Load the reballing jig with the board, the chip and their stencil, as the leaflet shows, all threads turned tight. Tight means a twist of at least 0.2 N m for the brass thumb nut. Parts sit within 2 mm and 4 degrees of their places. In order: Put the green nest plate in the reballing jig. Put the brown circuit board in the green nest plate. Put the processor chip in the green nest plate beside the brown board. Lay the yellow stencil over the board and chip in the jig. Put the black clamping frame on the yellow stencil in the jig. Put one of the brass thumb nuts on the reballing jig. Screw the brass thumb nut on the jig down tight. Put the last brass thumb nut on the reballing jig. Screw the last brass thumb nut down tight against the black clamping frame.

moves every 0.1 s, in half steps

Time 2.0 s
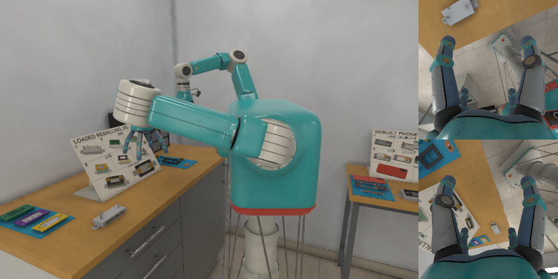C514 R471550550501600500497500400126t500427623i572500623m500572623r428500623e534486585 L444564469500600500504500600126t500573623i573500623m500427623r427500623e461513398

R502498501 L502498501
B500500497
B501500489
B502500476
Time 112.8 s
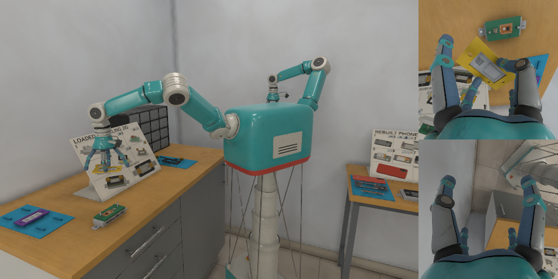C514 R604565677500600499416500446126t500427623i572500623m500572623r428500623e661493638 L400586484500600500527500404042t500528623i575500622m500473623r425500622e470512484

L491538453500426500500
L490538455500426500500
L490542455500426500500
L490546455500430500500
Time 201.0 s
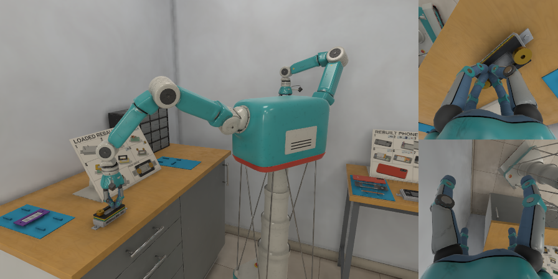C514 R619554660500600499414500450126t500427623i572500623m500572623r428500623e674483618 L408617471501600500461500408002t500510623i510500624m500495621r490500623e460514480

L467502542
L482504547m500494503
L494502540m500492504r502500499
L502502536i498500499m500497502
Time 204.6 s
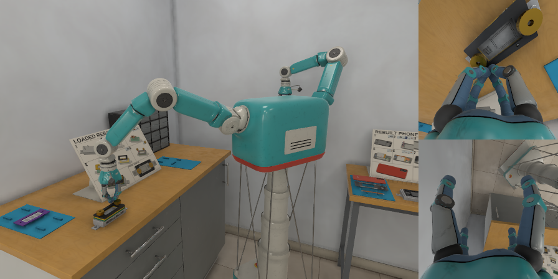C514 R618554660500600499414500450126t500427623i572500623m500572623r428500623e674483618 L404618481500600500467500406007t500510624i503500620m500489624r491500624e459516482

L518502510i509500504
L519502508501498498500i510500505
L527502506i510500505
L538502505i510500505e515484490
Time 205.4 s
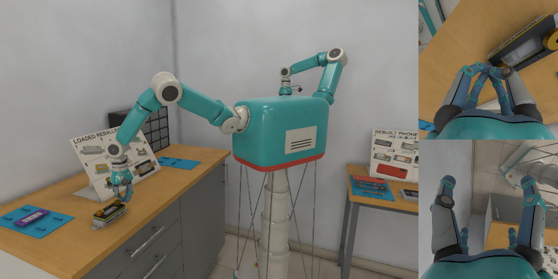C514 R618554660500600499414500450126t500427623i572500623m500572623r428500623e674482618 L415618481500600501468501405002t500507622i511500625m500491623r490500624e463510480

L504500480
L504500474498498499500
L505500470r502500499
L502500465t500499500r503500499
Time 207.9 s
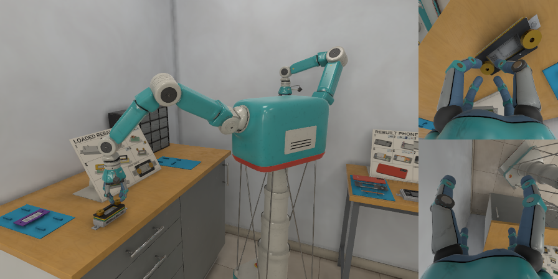C514 R618554660500600499414500450126t500427623i572500623m500572623r428500623e674482618 L409615478500600500469500405034t500524624i524500623m500476623r477500623e462511480

L504504501
L504510501
L502512499
L501512498
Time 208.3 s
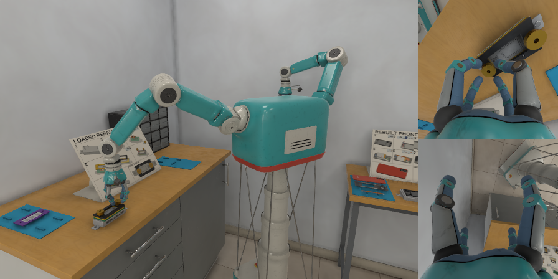C514 R618554660500600499414500450126t500427623i572500623m500572623r428500623e674482618 L410617478500600500468500405034t500524624i524500623m500476623r477500623e462512480

L500508500
L500504500
hold
hold
Lt500495499i496500500m500504500r504500500
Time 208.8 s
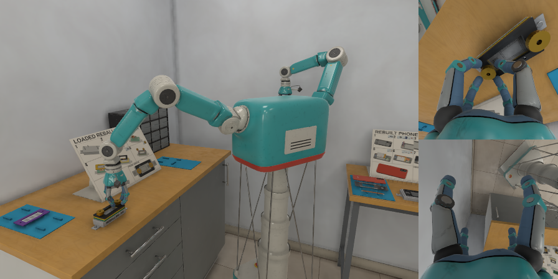C514 R618554660500600499414500450126t500427623i572500623m500572623r428500623e674482618 L409618478500600500468500405034t500524624i524500623m500476623r477500623e461513480

Lt500488499i488500500m500511500r511500500
Lt500489500m500512500r511500500
Lt500495498i492500497m500507497r507500497
Lt500489492i483500489m500517489r517500489
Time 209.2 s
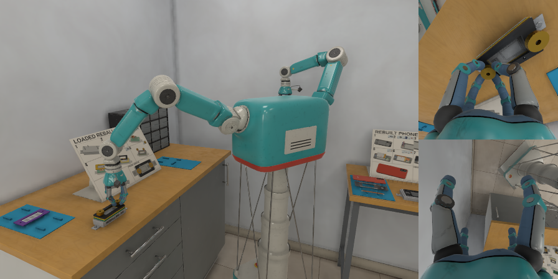C514 R618554660500600499414500450126t500427623i572500623m500572623r428500623e674482618 L409618478500600500468500405022t500517624i517500624m500482624r482500624e461513480

Lt500481486i473500480m500527480r527500480
Lt500480487m500527481r528500480
Lm500526483r527500482
L500494500500504500500
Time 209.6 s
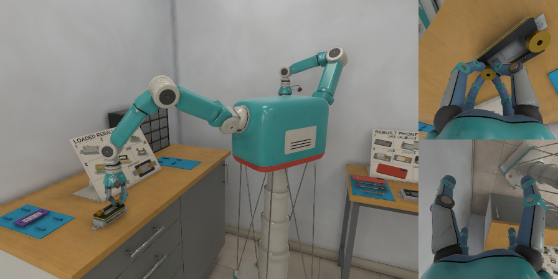C514 R618554660500600499414500450126t500427623i572500623m500572623r428500623e674482618 L409619478500600500468500405019t500516622i516500622m500484622r484500622e461513480

L500494500500514500500
L500494500500526500500
L500494500500540500500
L500494500500546500500
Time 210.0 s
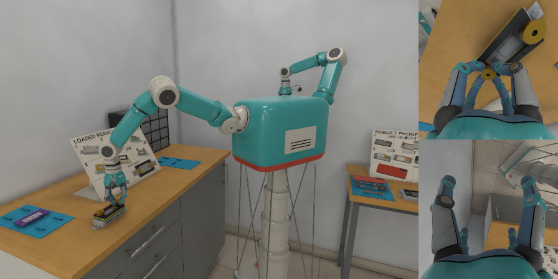C514 R618554660500600499414500450126t500427623i572500623m500572623r428500623e674482618 L409619478500600500448501415019t500516622i516500622m500484622r484500622e461514480

L500494500500536500500
L500494500500524500500
L500494500500520500500
L500498500500500500500
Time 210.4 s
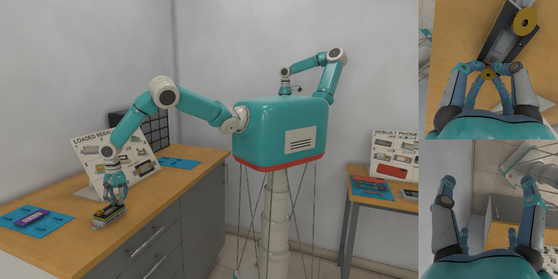C514 R618554660500600499414500450126t500427623i572500623m500572623r428500623e674482618 L409619478500600500434501425019t500516622i516500622m500484622r484500622e461514480

hold
hold
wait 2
L500496500500504500500
L500496500500526500500
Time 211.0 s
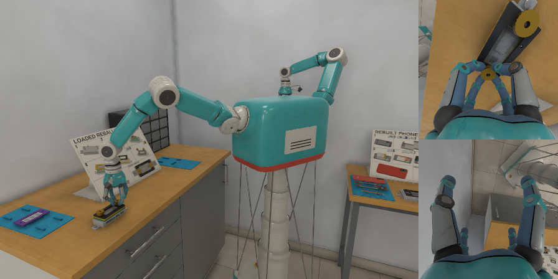C514 R618554660500600499414500450126t500427623i572500623m500572623r428500623e674482618 L409619478500600500437500422019t500516622i516500622m500484622r484500622e461514480

L500496500500544500500
L500496500500534500500
hold
hold
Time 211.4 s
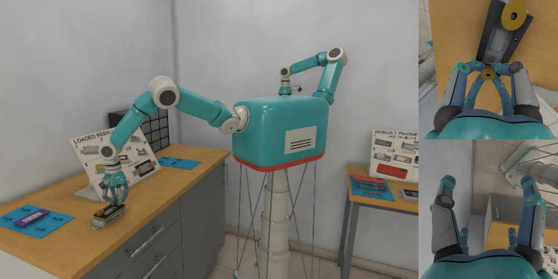C514 R618554660500600499414500450126t500427623i572500623m500572623r428500623e674482618 L409619478500600500422500437019t500516622i516500622m500484622r484500622e461514479

L500496500500496500500t500485492i479501488m500520488r521501488
L500496500500490500500t500495498i492500497m500507497r508500497
L502496501500488500500t500501500i501500500m500499500r499500500
L502494501500490500500t500502500i502500500m500498500r498500500
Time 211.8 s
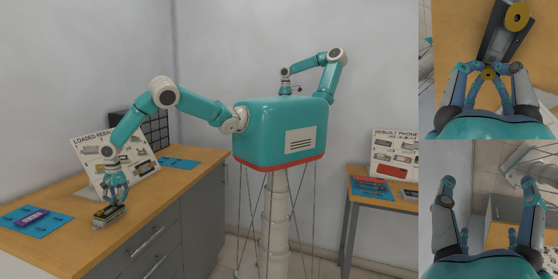C514 R618554660500600499414500450126t500427623i572500623m500572623r428500623e674482618 L409619478500600500426500432022t500517622i517500623m500482622r482500623e461514480

L500492500500494500500t500503500i503500500m500497500r497500500
L500486500
L502482499
L502478499t500501500i502500500m500498500r498500500
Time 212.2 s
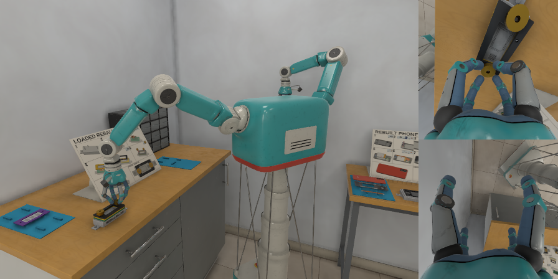C514 R618554660500600499414500450126t500427623i572500623m500572623r428500623e674482618 L409616478500600500428500430027t500520622i520500623m500480622r480500623e462512479

L500470500t500502500i503500500m500498500r497500500
L500460500t500505500i505500500m500495500r495500500
L500440500t500513501i513500501m500487501r487500501
L500424500t500514501i514500501m500486501r486500501
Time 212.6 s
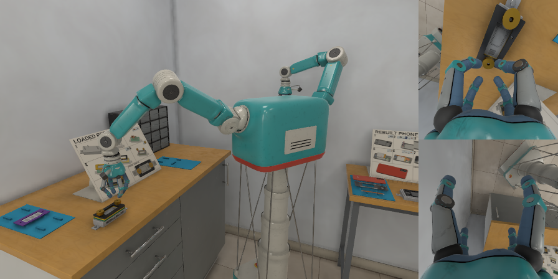C514 R618554660500600499414500450126t500427623i572500623m500572623r428500623e674482618 L409608478500600500428500431039t500526623i526500623m500474623r474500623e466508479

L502416499i511500500r489500500
L502422499m500494500e533470493
L500438500500500500500e525480493
L500458500
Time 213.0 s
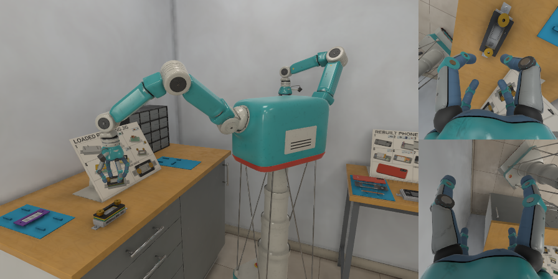C514 R618554660500600499414500450126t500427623i572500623m500572623r428500623e674482618 L410592478500600500428500431059t500536623i536500623m500464623r464500623e472501478

L500478500
hold
hold
hold
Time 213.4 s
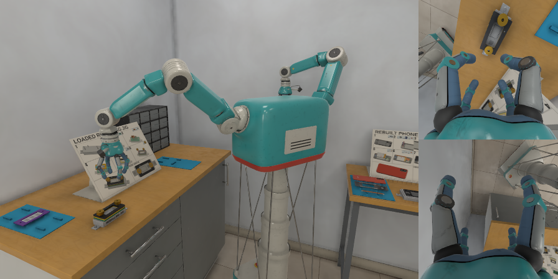C514 R618554660500600499414500450126t500427623i572500623m500572623r428500623e674482618 L409589478500600500428500431060t500536623i537500623m500463623r463500623e473500478

hold
hold
hold
hold
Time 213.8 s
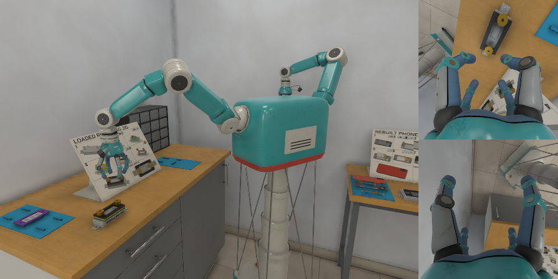C514 R618554660500600499414500450126t500427623i572500623m500572623r428500623e674482618 L409590478500600500428500431060t500536623i537500623m500463623r463500623e473500478

hold
hold
hold
hold
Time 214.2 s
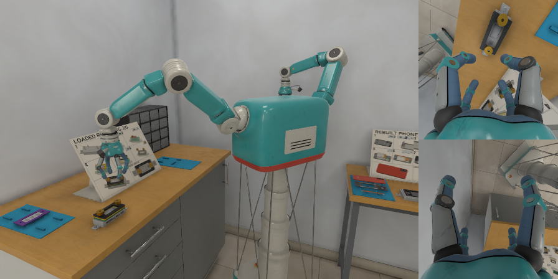C514 R618554660500600499414500450126t500427623i572500623m500572623r428500623e674482618 L409590478500600500428500431060t500536623i537500623m500463623r463500623e473500478

done
